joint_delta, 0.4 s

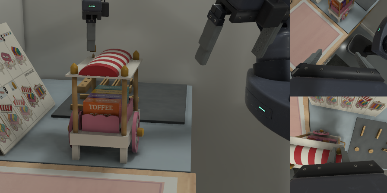R joints -29 54 -26 58 1 73 8, 602 -81 241, 2 0 -100, 7 -100 0, 16. L joints 37 2 -3 97 13 74 -107, 356 404 314, 22 -41 -88, -88 -47 0, 110. Torso joints 566. Base. Camera 546 1111 444, -7 -96 -28, -100 7 2

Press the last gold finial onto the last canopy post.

R501502500502499498499484 B500500500
